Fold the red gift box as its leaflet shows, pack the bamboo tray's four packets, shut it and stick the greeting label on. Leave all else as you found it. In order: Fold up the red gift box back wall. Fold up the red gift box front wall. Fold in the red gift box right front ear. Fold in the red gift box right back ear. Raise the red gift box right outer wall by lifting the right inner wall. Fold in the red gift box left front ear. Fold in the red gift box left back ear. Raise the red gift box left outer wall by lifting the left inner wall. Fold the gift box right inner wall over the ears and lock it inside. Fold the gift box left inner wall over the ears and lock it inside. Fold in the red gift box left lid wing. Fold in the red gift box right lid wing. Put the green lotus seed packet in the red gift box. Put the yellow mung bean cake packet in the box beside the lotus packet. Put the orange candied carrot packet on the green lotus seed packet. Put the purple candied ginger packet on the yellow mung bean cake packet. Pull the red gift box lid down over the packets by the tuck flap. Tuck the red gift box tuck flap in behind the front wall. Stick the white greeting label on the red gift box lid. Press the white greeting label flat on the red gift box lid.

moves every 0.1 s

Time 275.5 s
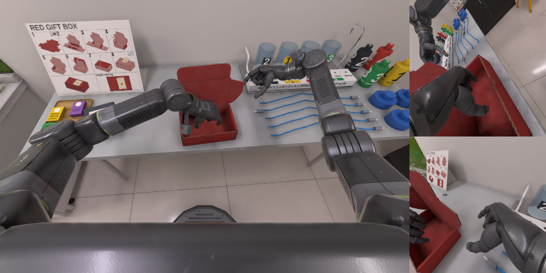C559 R542621377435571472460500592047t515504625i515589625m506544574r490540566l479540559e583597292 L499639341497599517401500483046t515495625i515411625m506456574r490459566l479461560e407594296 E500558

R495501511 L500515501
L499501499
hold
hold
hold
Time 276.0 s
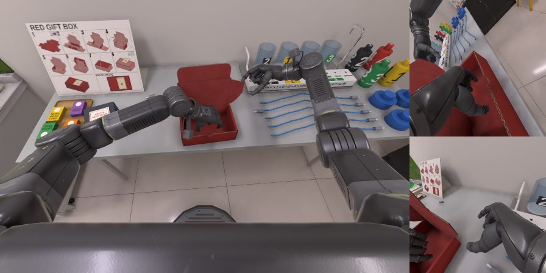C559 R541622380430567474466500594047t515504625i515589625m506544574r490540566l479540559e582597293 L499643342497598517401500483046t515495625i515411625m506456574r490459566l479461560e408596295 E500558

hold
R498499499 L498498499
R498498499
hold
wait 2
L499505499
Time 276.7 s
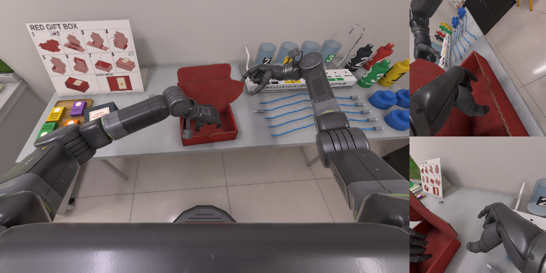C559 R541622380430567474466500594047t515504625i515589625m506544574r490540566l479540559e582597293 L499643342497598517402500483046t515495625i515411625m506456574r490459566l479461560e407596295 E500558

R497499500500500501500 L500512498
R485502506498502505500 L500516498
R471505511497504510500 L500514498
R461505509497503509500 L499511499
R461503501498502505500 L499509499
